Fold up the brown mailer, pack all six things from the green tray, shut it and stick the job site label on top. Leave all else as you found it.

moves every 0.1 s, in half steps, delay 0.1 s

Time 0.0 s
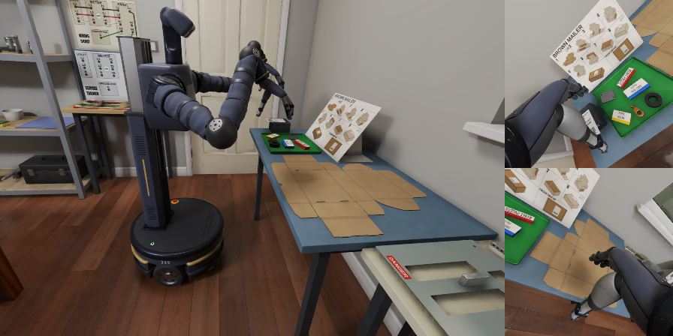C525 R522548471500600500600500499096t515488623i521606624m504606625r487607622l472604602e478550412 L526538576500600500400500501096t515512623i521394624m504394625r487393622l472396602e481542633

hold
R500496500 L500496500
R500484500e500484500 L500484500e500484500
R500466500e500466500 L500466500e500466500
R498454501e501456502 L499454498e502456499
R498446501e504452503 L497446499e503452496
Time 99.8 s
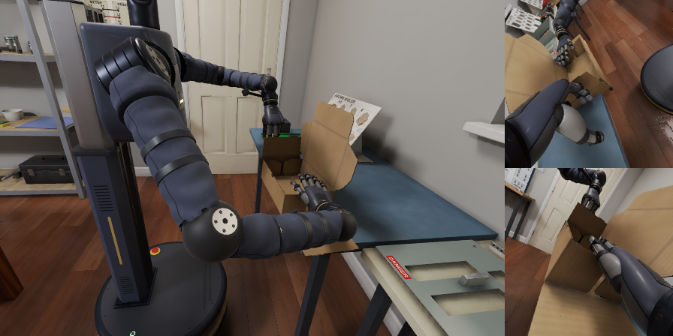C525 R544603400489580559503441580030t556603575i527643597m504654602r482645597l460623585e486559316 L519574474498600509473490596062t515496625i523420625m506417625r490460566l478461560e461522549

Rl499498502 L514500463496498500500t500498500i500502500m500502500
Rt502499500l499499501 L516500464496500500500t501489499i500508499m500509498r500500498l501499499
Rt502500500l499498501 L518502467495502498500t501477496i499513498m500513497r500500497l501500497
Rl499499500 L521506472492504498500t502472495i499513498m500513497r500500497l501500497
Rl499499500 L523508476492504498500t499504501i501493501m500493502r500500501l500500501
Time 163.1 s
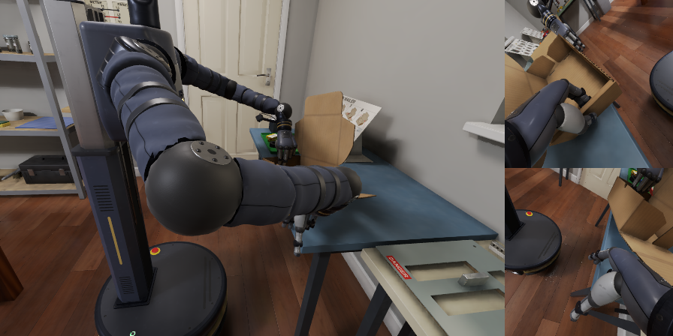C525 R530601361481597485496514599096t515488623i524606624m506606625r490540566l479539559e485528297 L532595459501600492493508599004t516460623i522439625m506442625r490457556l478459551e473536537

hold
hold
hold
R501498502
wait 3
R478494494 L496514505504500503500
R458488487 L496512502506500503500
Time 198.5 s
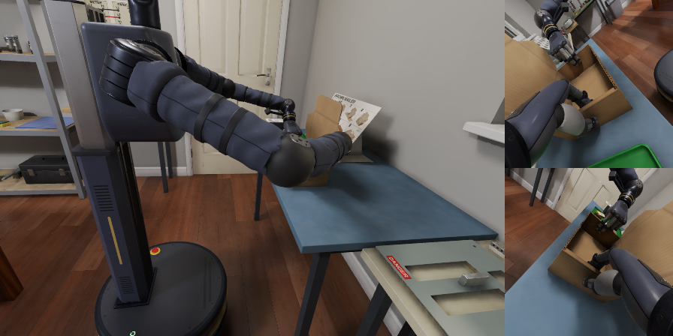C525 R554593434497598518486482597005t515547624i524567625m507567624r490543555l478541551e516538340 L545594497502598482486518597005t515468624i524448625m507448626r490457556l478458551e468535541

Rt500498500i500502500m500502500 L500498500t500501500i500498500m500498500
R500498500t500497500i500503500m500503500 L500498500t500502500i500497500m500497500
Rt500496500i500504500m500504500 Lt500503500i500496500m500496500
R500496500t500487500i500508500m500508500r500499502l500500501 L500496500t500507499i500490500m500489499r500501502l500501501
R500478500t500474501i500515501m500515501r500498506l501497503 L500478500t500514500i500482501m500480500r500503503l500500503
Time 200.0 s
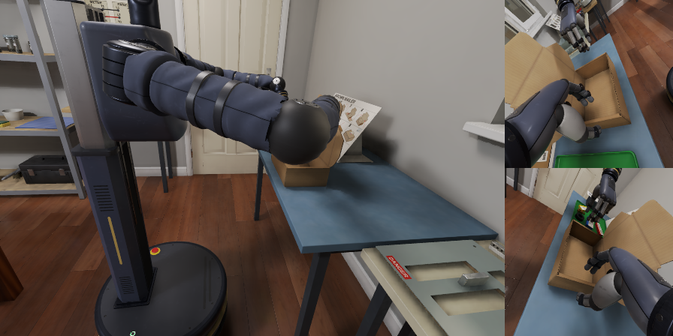C525 R546570429501599511515489598046t515516624i523578625m507578625r490540566l479539558e515520326 L537571498504599491459510591047t515485624i524423626m507422626r490460565l478461559e454523552

R475486438495532503500l500500501e467476445 L472474486504464503500
R479490429495532503500e461480442 L472478483502464504500
R482492426496530502500e453484439 L474482482502464504500e472480511
R481494424497530504500 L476482481501464502500e479478507
R481494424497530504500 L475480480501464502500
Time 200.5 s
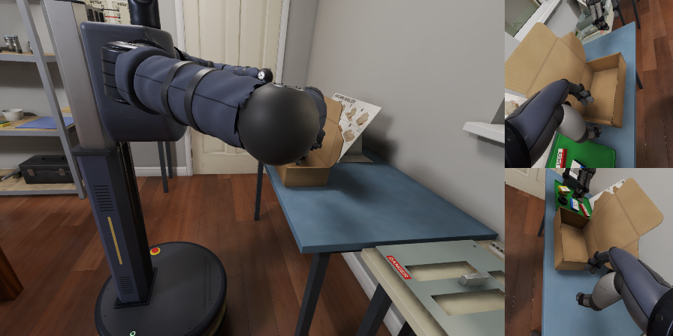C525 R539566410502600506546494588046t515516624i523578625m507578625r490540566l479539560e502514307 L528564494504600496428505570047t515485624i524423626m507422626r490460566l478461560e443515556

R482494421496530502500 L475480480502464504500
R482494421496530502500 L476482481502464504500
R481494424497530504500 L476482481502464504500
R481494424496530505500 L475482480502464504500
R482494423495530503500 L475480480501464502500
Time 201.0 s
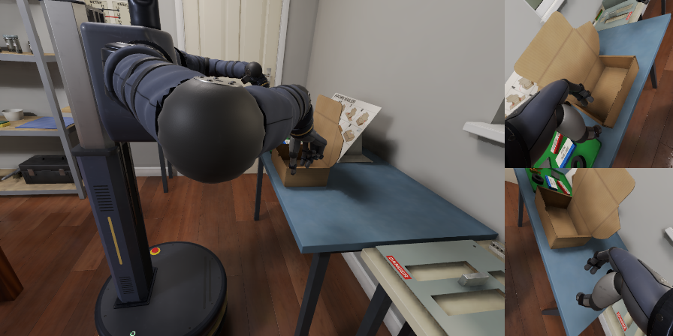C525 R535565390501600504568496573046t515516624i523578625m507578625r490540566l479539560e488512296 L522559490502600499411503545047t515485624i524423626m507422626r490460566l478461560e441514557

R482494423496530502500 L476480481501464502500
R481494424496530502500 L476482481502466504500
R482496430496528502500 L477484483502468504500
R490498457496516502500 L485488490501480502500
R497500486498506501500 L495496496
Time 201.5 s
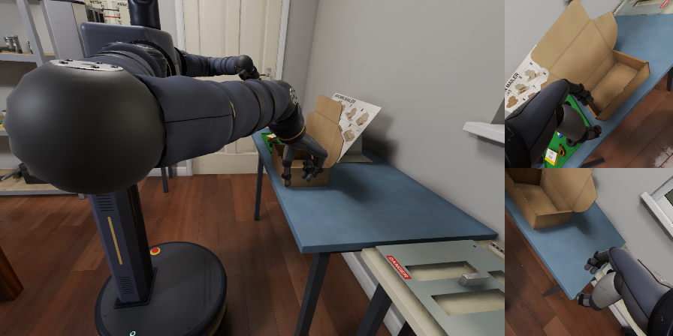C525 R529563369500600501586499551046t515516624i523578625m507578625r490540566l479539560e468510286 L515554485501600501401500513047t515484624i524423626m507422626r490460566l478461560e447513556

hold
R501500502
hold
B500500505
B500500514
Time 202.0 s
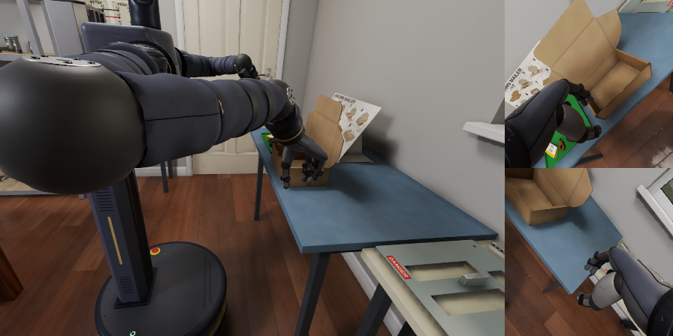C525 R529563368500600500587500549046t515516624i523578625m507578625r490540566l479539560e467510286 L515554484500600501401500510047t515484624i524423626m507422626r490460566l478461560e447513556

B500500525
L499500503500498500500 B500500535
B500500545
R501500502 B500500553
R501500502500498500500 L499500503 B500500559
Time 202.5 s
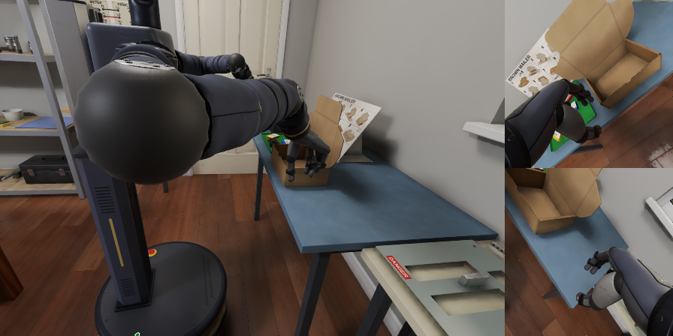C525 R534563382500600500580500560046t515516624i523578625m507578625r490540566l479539560e486510295 L506554496500600501400500497047t515484624i524423626m507422626r490460566l478461560e427513558

R499500503 B500500565
L498500501 B500500571
B500500576
B500500578
B500500579
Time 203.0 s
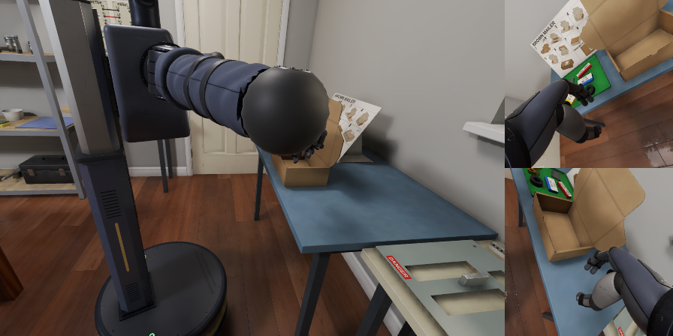C525 R540563415500600500561500579046t515516624i523578625m507578625r490540566l479539560e517510318 L482554517500600501404500471047t515484624i524423626m507422626r490460566l478461560e388513556

B500500579
B500500578
B500500576
B500500572
B501500566
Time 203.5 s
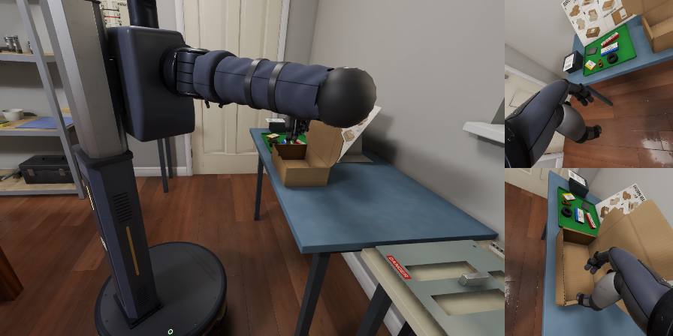C525 R536563448499600500538500593046t515516624i523578625m507578625r490540566l479539560e537510345 L453554531500600501415500447047t515484624i524423626m507422626r490460566l478461560e356513545

B501500559
B500500553
B500500545
B500500535
R502500499 B500500525
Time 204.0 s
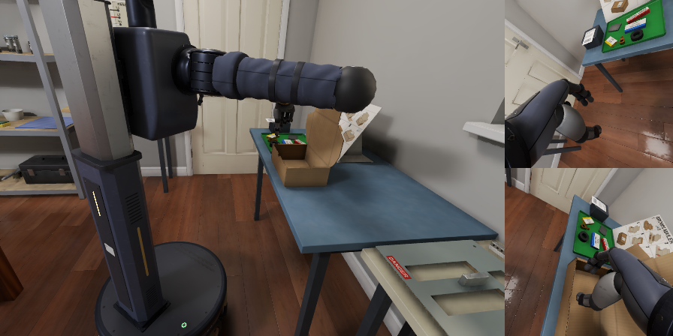C525 R526563475500600500516500599046t515516624i523578625m507578625r490540566l479539560e551510376 L426554536499600501430500428047t515484624i524423626m507422626r490460566l478461560e327513527

R504500498 L503500501 B500500515
R503500496 L504500500 B501500506
B510500501
R500500500 B524500499
B539500500
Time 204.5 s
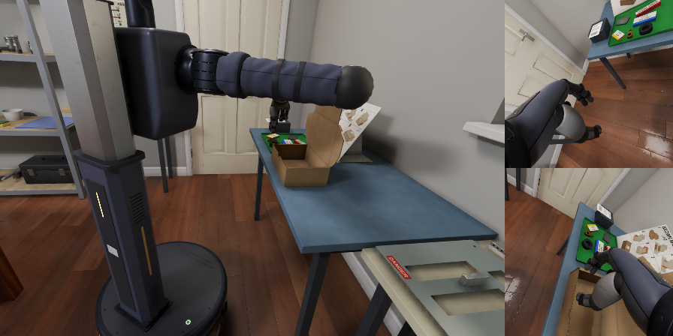C525 R524563479500600500512500599046t515516624i523578625m507578625r490540566l479539560e553510381 L422553537500600501433500426047t515484624i524423626m507422626r490460566l478461560e325513526

R503504510498502501500 B549500501
B554500501
R501500502 B552500501
B545500501
B534500501
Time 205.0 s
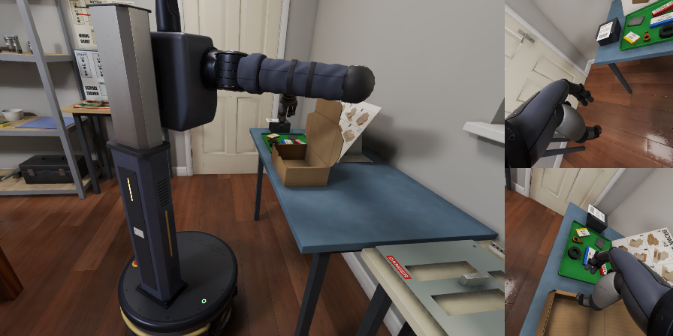C525 R537563505499600500513500599046t515516624i523578625m507578625r490540566l479539560e567510408 L435554563499600500433500426047t515484624i524423626m507422626r490460566l478461560e339513553

B520500501
L497496495 B506500498
B499500490
B499500480
R501500497 B500500470
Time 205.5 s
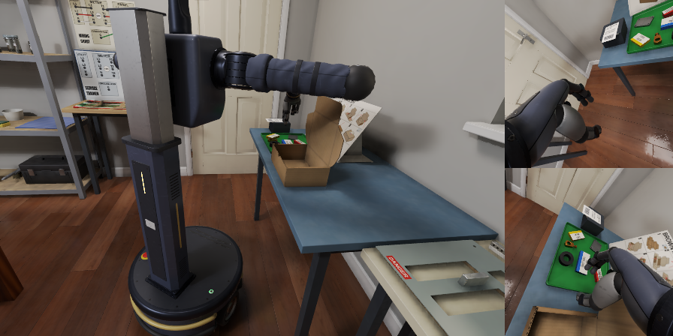C525 R541563510499600500513500599046t515516624i523578625m507578625r490540566l479539560e569510412 L439554569499600501432500426047t515484624i524423626m507422626r490460566l478461560e342513558

B500500461
R503502501 L503502501 B500500452
L501498497500502500500 B500500445
R500498496 L501498497 B500500438
B500500433
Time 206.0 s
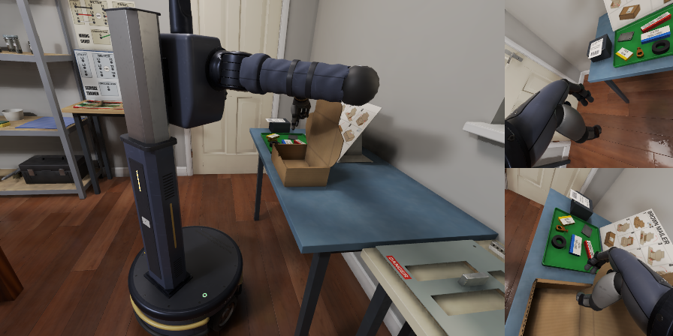C525 R549563492499600500529500596046t515516624i523578625m507578625r490540566l479539560e561510390 L458554566499600501421500438047t515484624i524423626m507422626r490460566l478461560e360513571

B500500428
R500500500 B500500424
B500500421
B500500420
B500500420
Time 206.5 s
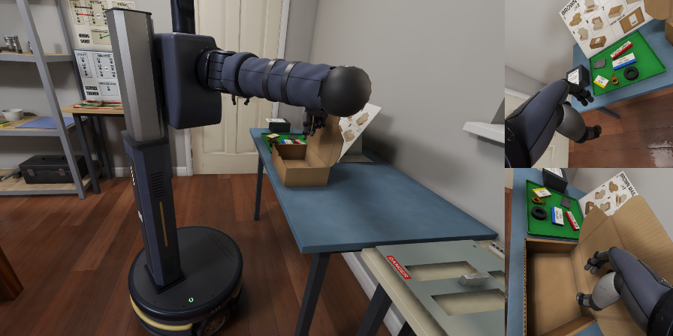C525 R556563459499600500554500584046t515516624i523578625m507578625r490540566l479539560e539510357 L489554555500600501407500463047t515484624i524423626m507422626r490460566l478461560e396513587

L500500500 B500500422
B500500425
B500500428
B500500433
B500500439
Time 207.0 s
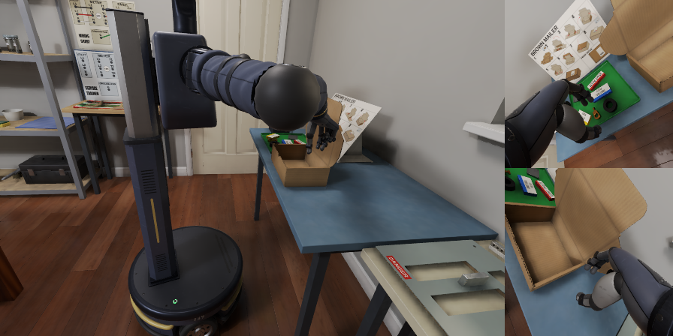C525 R553563423499600500576500565046t515516624i523578625m507578625r490540566l479539560e508510331 L517554534500600501400500491047t515484624i524423626m507422626r490460566l478461560e438513591

B500500446
B500500454
L498500501 B500500464
R501500502 B500500473
B500500482
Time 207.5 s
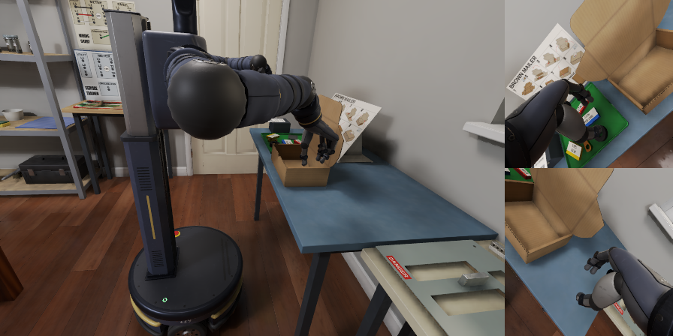C525 R546563400500600500587500549046t515516624i523578625m507578625r490540566l479539560e483510319 L532554516500600501401500510047t515484624i524423626m507422626r490460566l478461560e465513588

L499500503 B500500492
R499500503
hold
hold
L500500500500498500500
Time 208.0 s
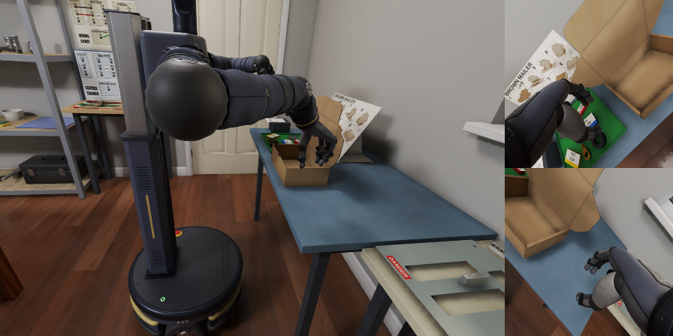C525 R544563397500600500589500546046t515516624i523578625m507578625r490540566l479539560e479510317 L534554514500600501401500514047t515484624i524423626m507422626r490460566l478461560e469513587

hold
hold
L516494537500492500500t500506500i500493500m499494500
L533488573500484500500t500507500i500492500m499492500
L538486586500480500500
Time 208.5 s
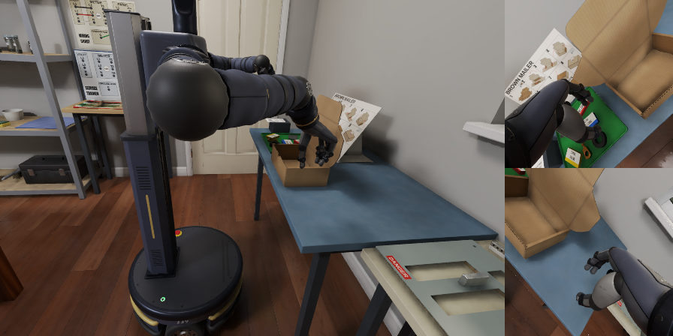C525 R544563397500600500589500546046t515516624i523578625m507578625r490540566l479539560e479510317 L535553517500600501401500510049t515485624i524422626m507421626r490460566l479461560e467513587

L538486586500480500500
L540484585499482498500
L539484583499482498500
L538486584500480500500
L538486586500480500500
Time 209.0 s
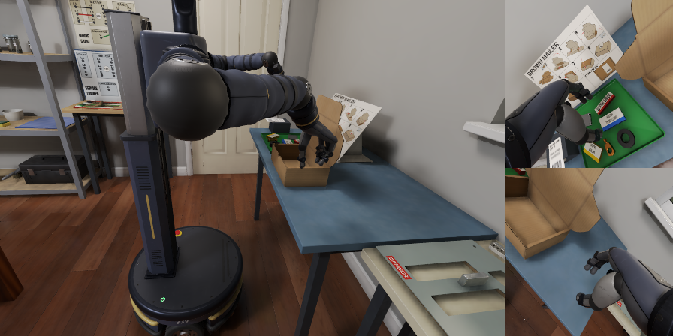C525 R544563397500600500589500546046t515516624i523578625m507578625r490540566l479539560e479510317 L546549540500600500400500492061t515491624i524415626m506414626r490460566l479461560e459511590

L538486586500482500500
L536488578500482500500
L522492547
L506496515502496499500
L500498500
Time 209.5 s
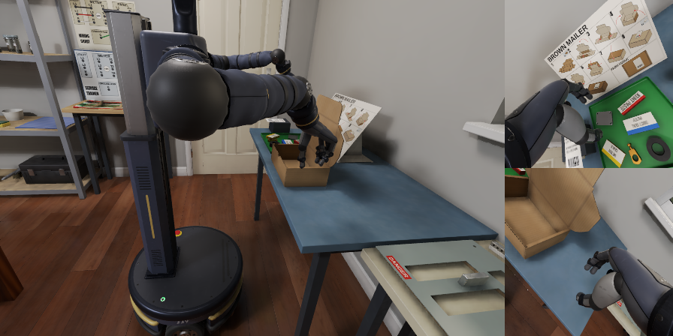C525 R544563397500600500589500546046t515516624i523578625m507578625r490540566l479539560e479510317 L555546561499600499403499477061t515491624i524415626m506414626r490460566l478461560e459511590

hold
hold
hold
hold
L501500497
hold
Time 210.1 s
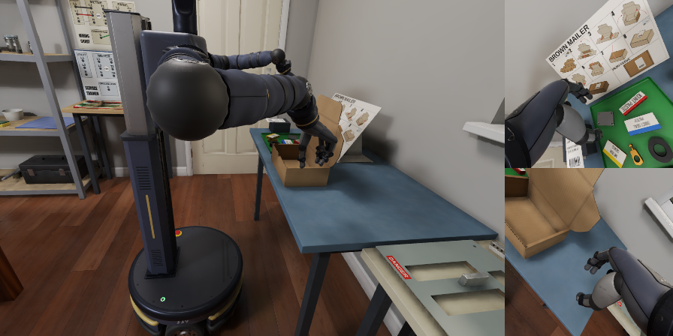C525 R544563397500600500589500546046t515516624i523578625m507578625r490540566l479539560e479510317 L555546560500600500403500477061t515491624i524415626m506414626r490460566l478461560e460511590

L500500500
hold
hold
L510530518500514500500t500506500i500494500m500495500
L522562536500526500500e488508502
L525574546500530500500e494508501
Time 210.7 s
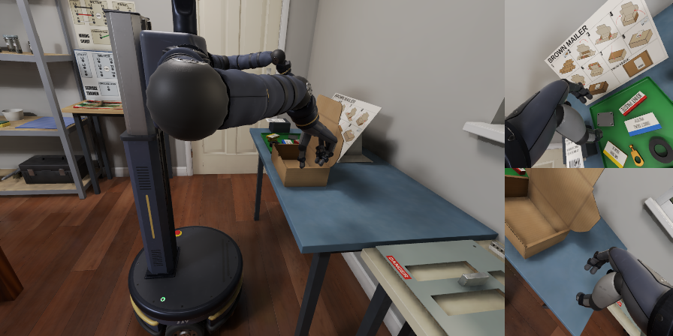C525 R544563397500600500589500546046t515516624i523578625m507578625r490540566l479539560e479510317 L557550562500600500401500484067t515494624i524412626m506412626r490460566l478461560e459512590

L525574546499530498500e502512499
L526572543499530498500e508514498
L525572541499530498500e518520495
L523572542500530500500e526522493
L522568540500528500500
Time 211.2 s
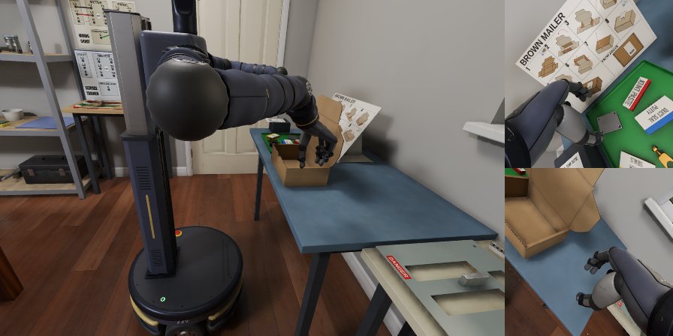C525 R544563397500600500589500546046t515516624i523578625m507578625r490540566l479539560e479510317 L564570574500600499401500512073t515497624i524409626m506409626r490460566l478461560e463517588

L516540525501518497500
L505512509
hold
hold
hold
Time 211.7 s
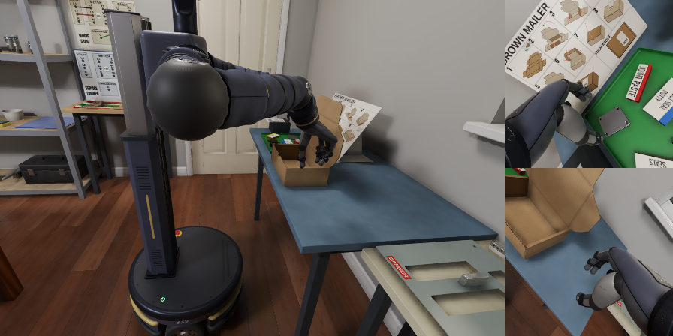C525 R544563397500600500589500546046t515516624i523578625m507578625r490540566l479539560e479510317 L567578579500600500403500523073t515497624i524409626m506409626r490460566l478461560e465519588

hold
L500536500501498502500
L501570497
L501580497500498500500
L501574497500496500500
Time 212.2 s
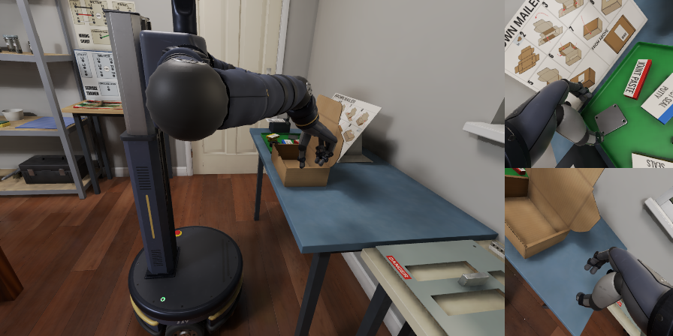C525 R544563397500600500589500546046t515516624i523578625m507578625r490540566l479539560e479510317 L567587578499600500402500522073t515497624i524409626m506409626r490460566l478461560e467523587

L500558500
L500540500
L499532498
L499530498
L500520500
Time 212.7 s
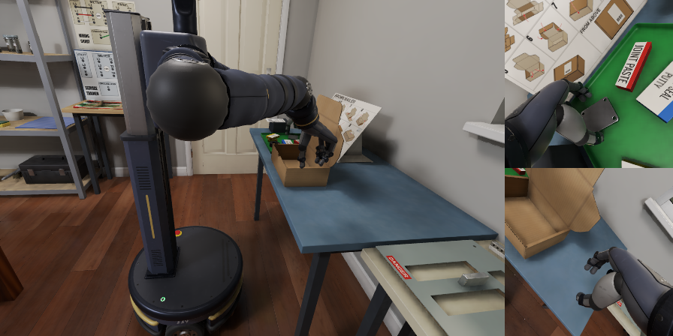C525 R544563397500600500589500546046t515516624i523578625m507578625r490540566l479539560e479510317 L567601578499600500402499520073t515497624i524409626m506409626r490460566l478461560e469527585

hold
Lm500499500
hold
Lt500496500i500503500m500504500
Lt500495500i500504500m500505500
hold
Lt500495500i500504500m500505500
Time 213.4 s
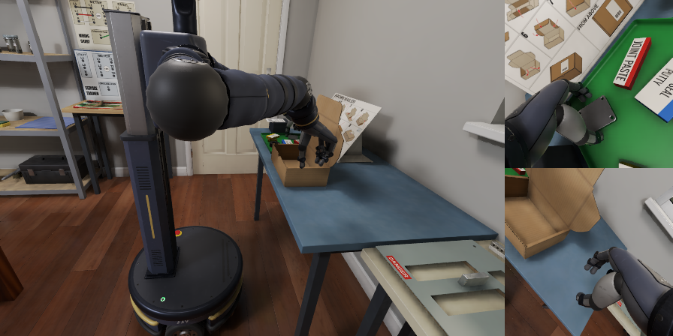C525 R544563397500600500589500546046t515516624i523578625m507578625r490540566l479539560e479510317 L567602578500600500402500520068t515494624i524411626m506412625r490460566l478461560e469528585

Li500504500m500505500
Lt500496500i500504500m500505500
Lt500496500i500504500m500505500
Lt500496500i500505500m500505500
Lt500496500m500505500
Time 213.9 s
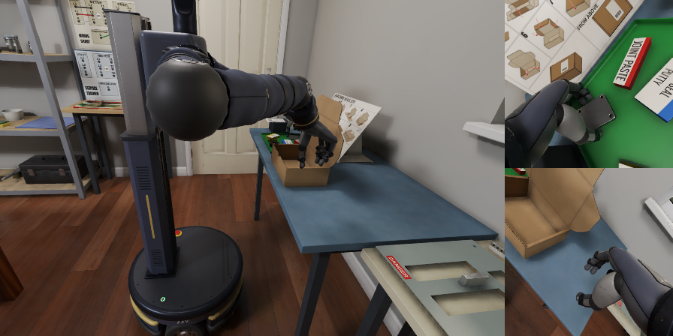C525 R544563397500600500589500546046t515516624i523578625m507578625r490540566l479539560e479510317 L567602578500600500402500520057t515489624i524416626m506418625r490460566l478461560e469528585

Lt500501500i499505500m501500500
Li499505500m500499500
Li500505500
Li500505500
Lt501493500i500503500m500503500r500500499
Lt501486499i499505499m500506499r500500497l501500497
Lt501481498i499508499m500509499
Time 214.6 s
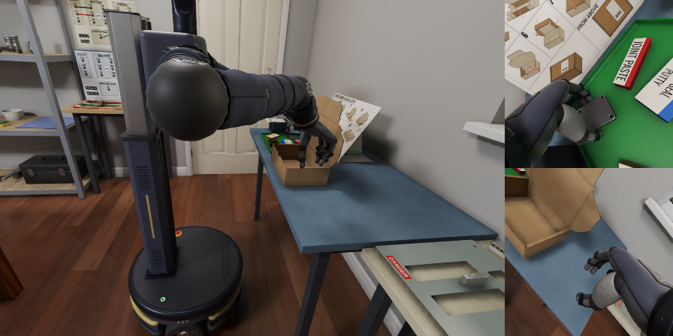C525 R544563397500600500589500546046t515516624i523578625m507578625r490540566l479539560e479510317 L567602578500600500402500520053t515489625i524421626m506420625r490460566l479461560e469528585

Li499509499r500500497
Lt501482497i499511498m500510498r500500497l501500497
Lr500500497
Lr500500497
Li499510499r500500497l500500498
L498498501
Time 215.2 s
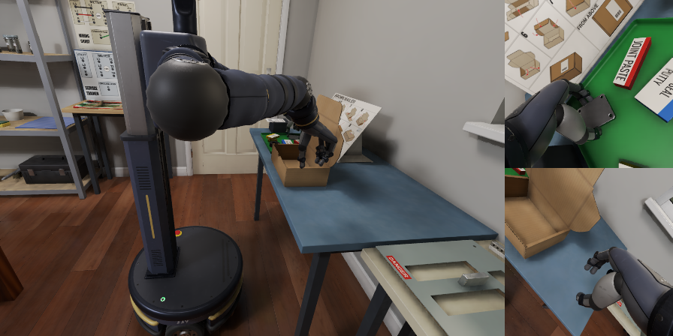C525 R544563397500600500589500546046t515516624i523578625m507578625r490540566l479539560e479510317 L567602578500600500402500520051t515487624i524421625m506421625r491460560l480461555e469528585

L500476500
L500448500t501482498r499499498l500499498
L501416497
L496400489500504500500e482458512
L487412459500514500500
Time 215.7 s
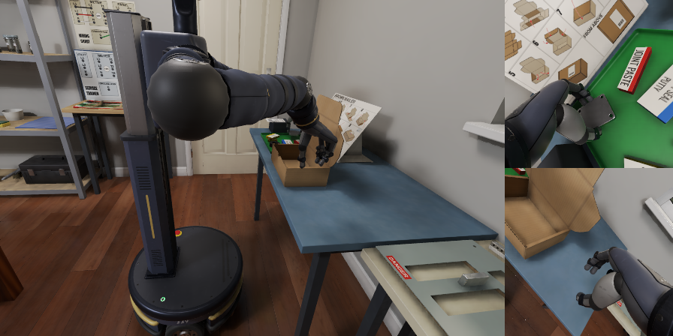C525 R544563397499600500589500546046t515516624i523578625m507578625r490540566l479539560e479510317 L567589578500600500402500520051t515488624i524422625m506421625r490459557l479460552e466521587

L473438430500524500500r500498499l500499499
L465468412500530500500
L462488402498532501500
L459498397498534501500
L459500397498534501500
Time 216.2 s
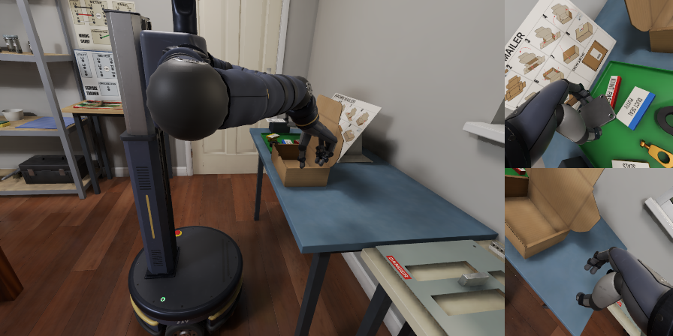C525 R544563397500600500589500546046t515516624i523578625m507578625r490540566l479539560e479510317 L559578560500600501409499541051t515488624i524422625m506422625r490458556l478459551e462518589

L460500399498534501500
L462500398498536501500
L467500395498536501500e524506494
L473500394500536500500e539508488
L482498393500538500500e552512483
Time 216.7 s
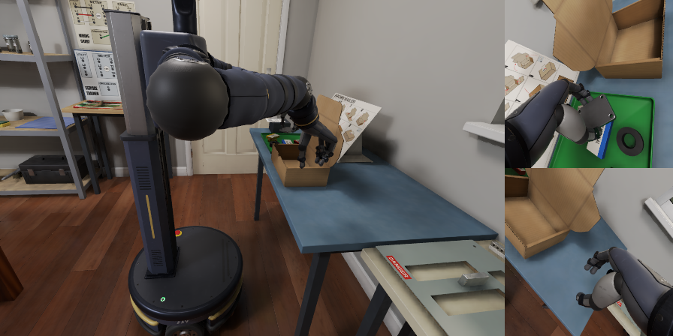C525 R544563397500600500589500546046t515516624i523578625m507578625r490540566l479539560e479510317 L548578528500600500430500571051t515488624i524422625m506422625r490458556l478459551e466520587

L489500394498538501500e561514478
L497500395498538501500
L503498393498536501500
L505498394500536500500
L508500395500538500500
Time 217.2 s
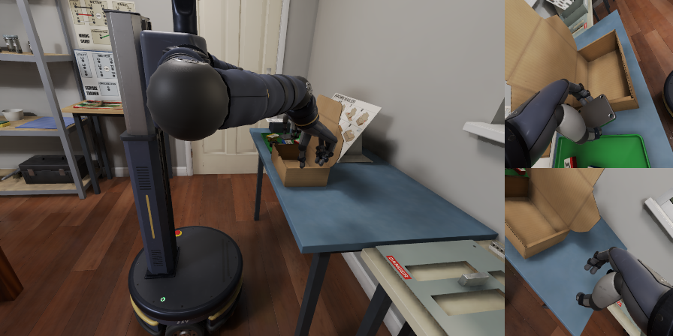C525 R544563397500600500589500546046t515516624i523578625m507578625r490540566l479539560e479510317 L546578502499600500456500590051t515488624i524422625m506422625r490458556l478459551e482524580

L509504397500538500500
L509512404500534500500e572516435
L504540436497522499500e543522453
L501570472497510499500
L499588494
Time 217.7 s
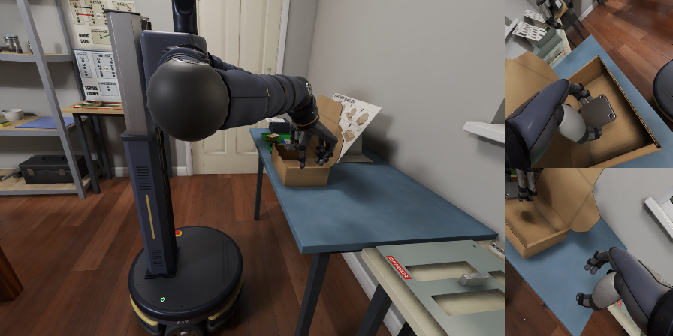C525 R544563397499600500589500546046t515516624i523578625m507578625r490540566l479539560e479510317 L548584476499600500487500599051t515488624i524422625m506422625r490458556l478459551e501532563

L500586500
L498566501
L500544500
L500520500
hold
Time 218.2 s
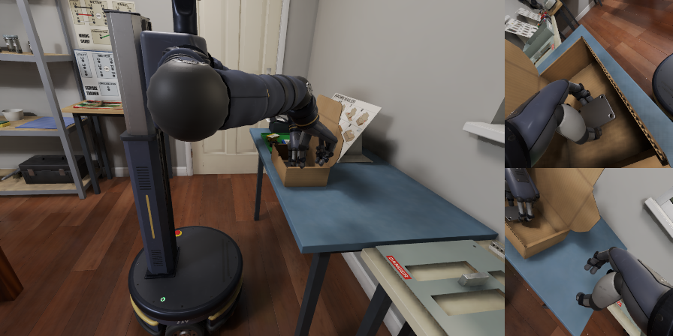C525 R544563397500600500589500546046t515516624i523578625m507578625r490540566l479539560e479510317 L548602476499600500487500599051t515488624i524422625m506422625r490458556l478459551e499540561

L498500501
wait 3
Lt500490499i500505499m500504499
Lt501500500i500501500m500501500
Lt500502500i500498500m500499500
Lt500503500i500497500m500497500
Lt500503500i500496500m500496500
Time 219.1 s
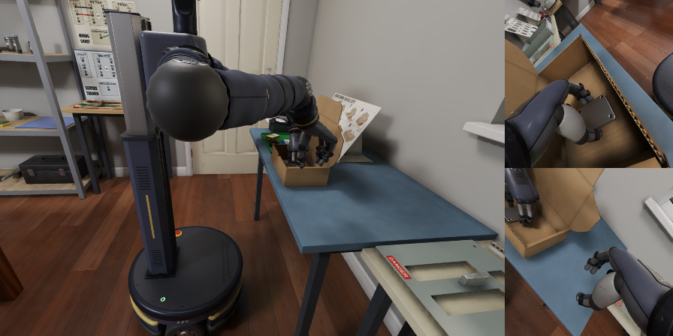C525 R544563397500600500589500546046t515516624i523578625m507578625r490540566l479539560e479510317 L548602476500600500487500599054t515490624i524421625m506421625r490458556l478459551e499540561

Lt500504500i500495500m500494500r500501502l500501501
Lt500502500i500496500r500503503l500502505
Lr500501506
Lt500499500r500501504
Lr500500503
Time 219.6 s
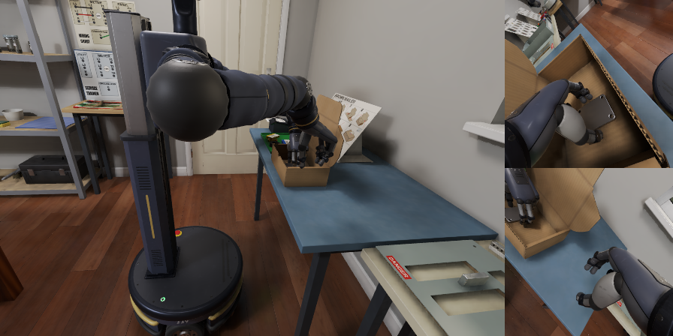C525 R544563397500600500589500546046t515516624i523578625m507578625r490540566l479539560e479510317 L548602476500600500487500599063t515493624i524415625m506415625r490460561l478461556e499540561

L500486500r500500502l501500502
L500462500r500500502
L500434500r500500502e508464510
L500412500r500500502l500500502e509452513
L498408517500498500500r500500502
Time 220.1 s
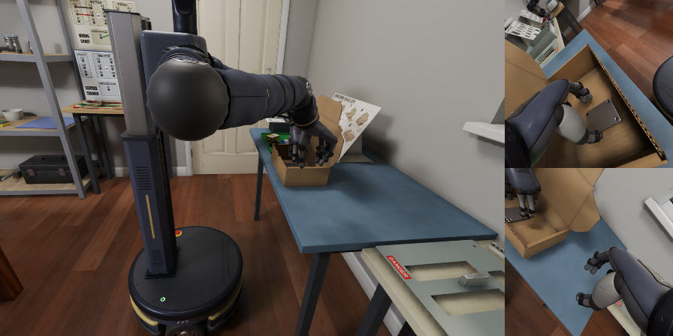C525 R544563397500600500589500546046t515516624i523578625m507578625r490540566l479539560e479510317 L548592476500600500487500599063t515492624i524415625m506414625r490460564l479461558e500536562

L495424544501492502500r500500502l500500502
L492450573501486502500
L488478594500482500500
L489496604500480500500
L489500604500480500500
